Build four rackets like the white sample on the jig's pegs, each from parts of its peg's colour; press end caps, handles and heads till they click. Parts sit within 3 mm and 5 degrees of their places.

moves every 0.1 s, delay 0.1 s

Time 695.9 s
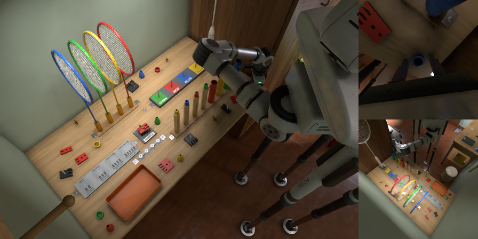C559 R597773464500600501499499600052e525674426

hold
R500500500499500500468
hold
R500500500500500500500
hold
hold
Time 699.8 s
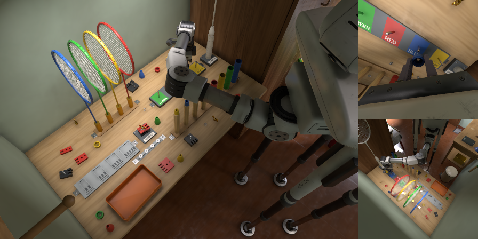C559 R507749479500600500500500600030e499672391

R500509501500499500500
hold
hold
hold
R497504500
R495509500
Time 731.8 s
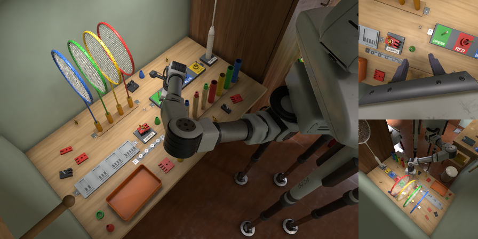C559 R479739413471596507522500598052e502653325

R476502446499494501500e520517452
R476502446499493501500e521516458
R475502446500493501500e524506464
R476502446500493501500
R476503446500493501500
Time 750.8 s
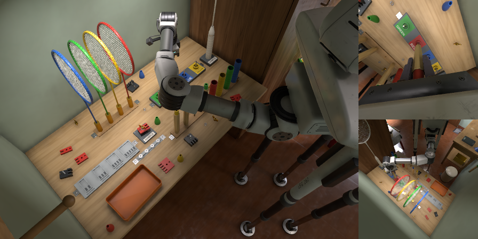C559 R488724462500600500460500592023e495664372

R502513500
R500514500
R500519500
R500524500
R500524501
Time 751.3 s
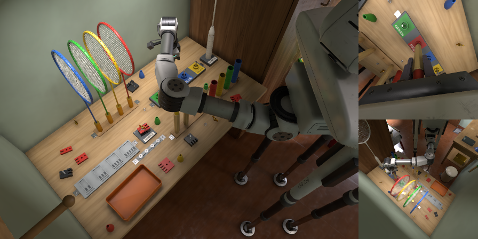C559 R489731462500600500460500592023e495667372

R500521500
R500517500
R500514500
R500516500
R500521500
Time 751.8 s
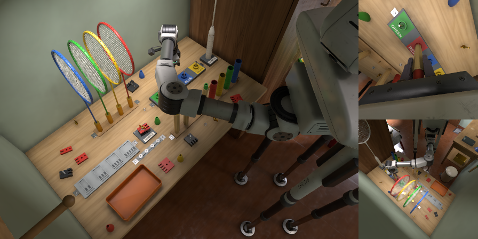C559 R489739462500600500460500592023e494671373

R500524500
R499524500
R499521500
hold
hold
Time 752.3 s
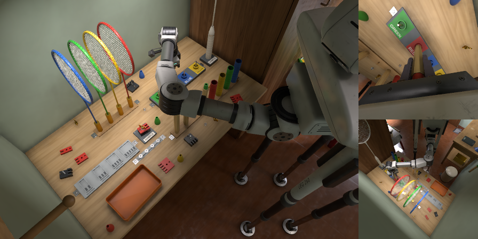C559 R489741462500600500460500592023e494673373

R499512500
R499506500
R499501500
R500498500
R500497500
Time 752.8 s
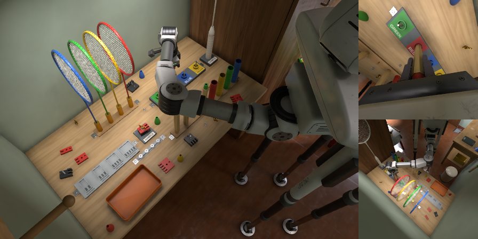C559 R489741462500600500460500592023e494673373

hold
hold
R500499500
R500501500500500500524
hold
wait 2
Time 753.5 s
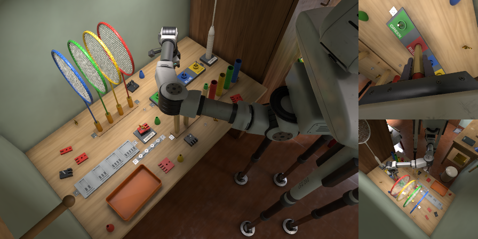C559 R489741462500600500460500592030e494672373

hold
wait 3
R500497500
R500491500
R502481501
R507472502500501500500
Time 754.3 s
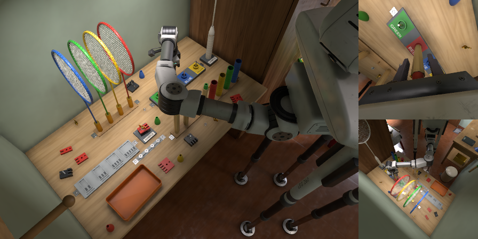C559 R489740462500600500460500592047e494672373

R516467503
R526466502500501500500
R536469497
R541473488
R542478476
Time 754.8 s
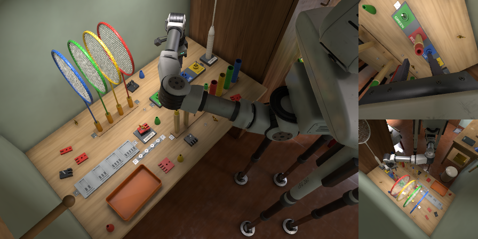C559 R499724463500600500461500592047e495663372

R539483466500499499500
R535488458500498499500
R532493454500498499500
R530501454500498499500
R526510458500498499500
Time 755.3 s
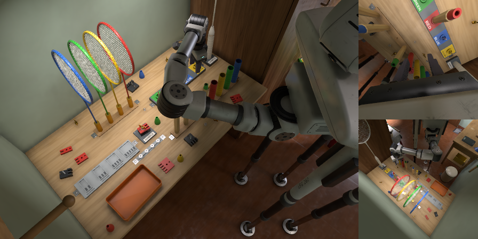C559 R518716445500600501460499592047e496656358

R522522467
R517532477
R511539487499501500500
R506540494499502501500
R503536498
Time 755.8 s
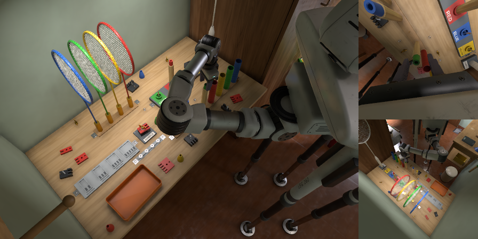C559 R528728430500600501458499591047e495659347

R501530499500501500500
R500520500
R500513500
hold
hold
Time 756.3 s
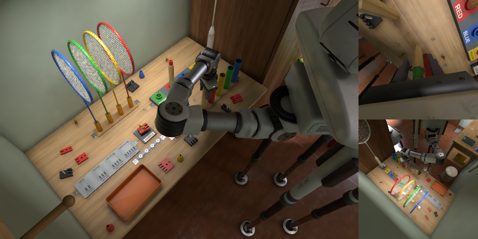C559 R529742430499600500460499592047e494665349

hold
R500500500500500500465
hold
hold
hold
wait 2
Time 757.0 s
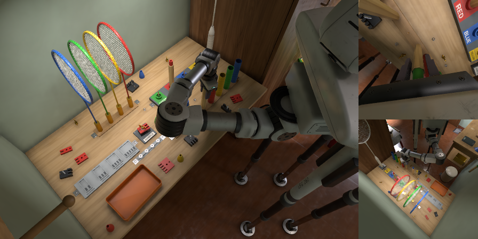C559 R529742430499600500460499592029e494665349

hold
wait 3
R500497500
R500493500
R500485500
R500477500
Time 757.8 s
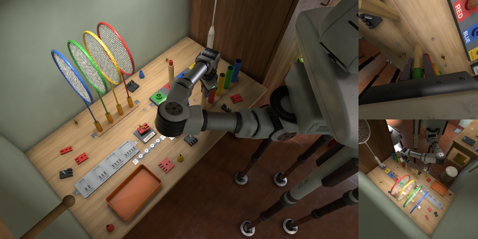C559 R529741430499600500460499592023e494665349

R500471500
R500470500
R500473500
R500481500
R500489500
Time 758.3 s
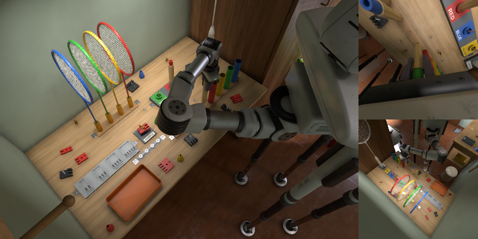C559 R529728430499600500460499592023e496658347

R500495500
hold
hold
hold
R493500502
R485498504
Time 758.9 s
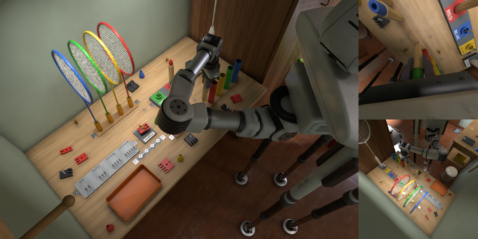C559 R529725430499600500460500592023e496657346

R471494508
R460491511
R451488513
R448487514
R446485515
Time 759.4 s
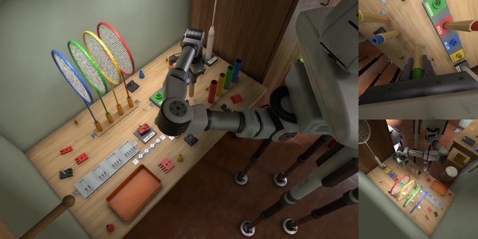C559 R510720435500600500460500592023e496658346

R446486515
R446489515
R448494514
R453503513
R460511511
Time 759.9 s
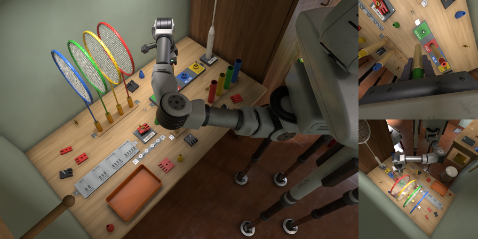C559 R483715442500600500460500592023e495659352

R471517509
R483519506
R493517503
R497511501
R500505500
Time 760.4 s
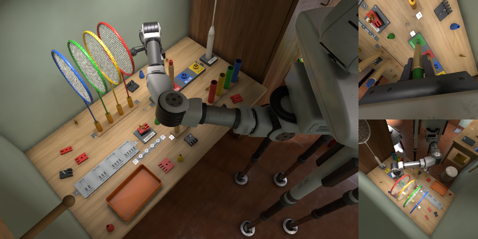C559 R473723445500600500460500592023e494664357

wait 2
R500500500
R500501500
R500505500
R500511500
R500513500
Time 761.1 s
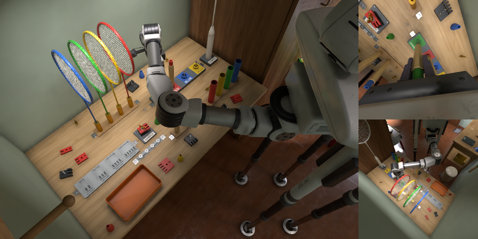C559 R473725445500600500460500592023e493665357

R500514500
R500517500
R500523500
R500524500
R500522500
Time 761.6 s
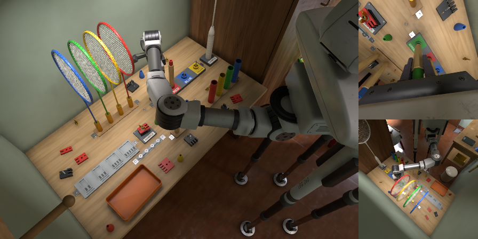C559 R473734445500600500460500592023e493669357

R501517500
R501515500
R500517500
R499522500
R499525500
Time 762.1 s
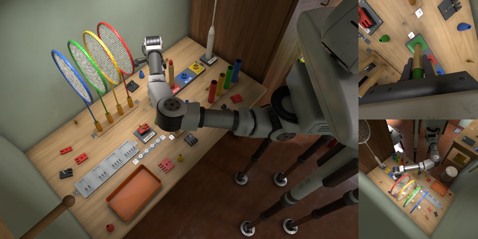C559 R473739445499600500460499592023e492672358

R500526500
R500521500
hold
hold
R500513500
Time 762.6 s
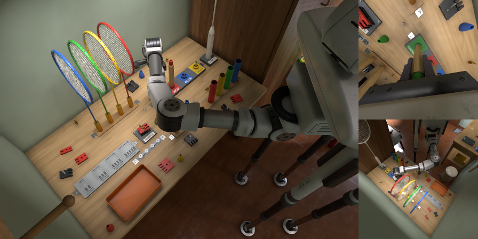C559 R473741445499600500460500592023e492674358

R500506500
R500502500
R500498500
R500497500
hold
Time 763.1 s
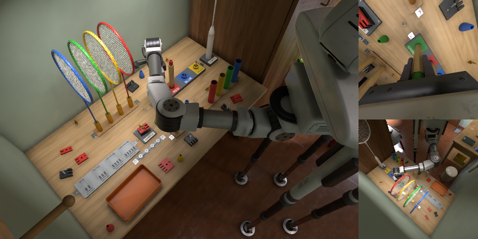C559 R473741445500600500460500592023e492673358

hold
R500499500
R500501500500500500524
hold
hold
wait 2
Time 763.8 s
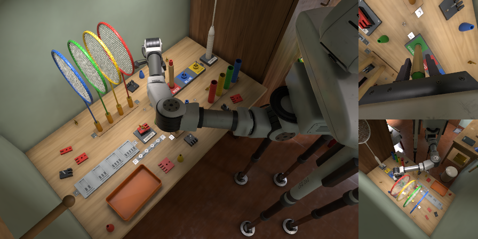C559 R473741445500600500460500592044e492673358

hold
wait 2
R500497500
R501492500
R503484501500501501500
R507478503499501502500
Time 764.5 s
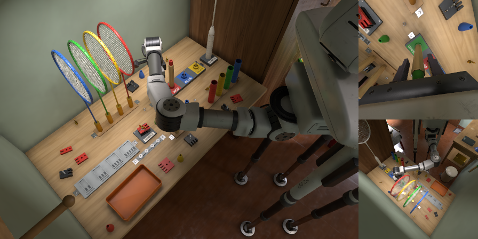C559 R473739445500600500460500592047e492672357

R515475503498501504500
R525475502497500505500
R535478496497500506500
R542481488497499507500
R544487477496498508500
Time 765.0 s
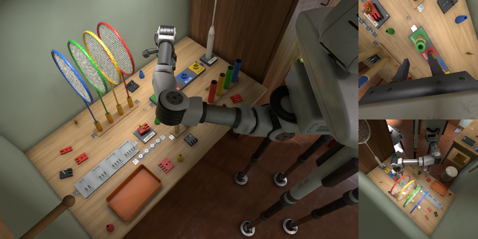C559 R485727445491600496461500592047e494663358

R543493470496498508500
R541498464496498508500e505484481
R538502460496498508500
R533506457496498508500
R527509456495498509500e500504481
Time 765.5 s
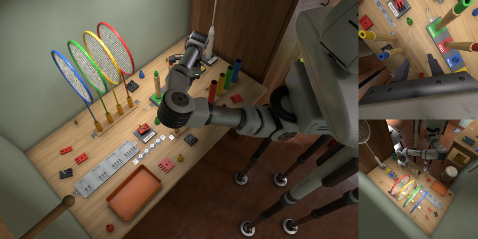C559 R506725428476596489458499591047e497653350

R516512458495499509500e499510483
R506516463495501508500e500507484
R495520471496502507500
R488522478497502506500
R486523486498502504500
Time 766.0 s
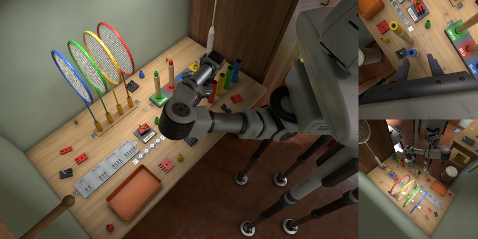C559 R510733410462591483458500591047e497654341

R488522492
R492516496
R494510498
R497505499
hold
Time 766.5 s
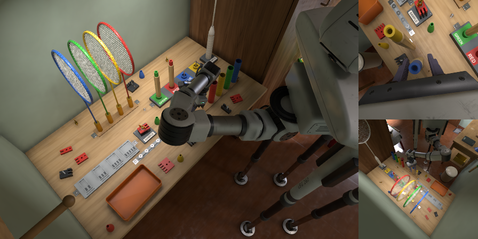C559 R505741406459590482460500592047e497658338

hold
hold
R500500500500500500465
hold
hold
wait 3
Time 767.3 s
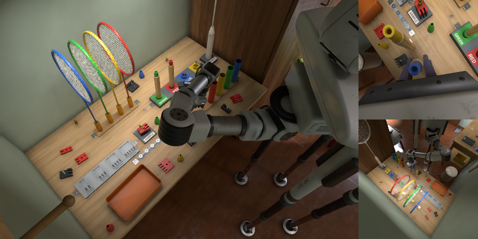C559 R505742406459590482460500592023e497658338

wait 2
R500497500
R500493500
R500485500
R500477500
R500471500
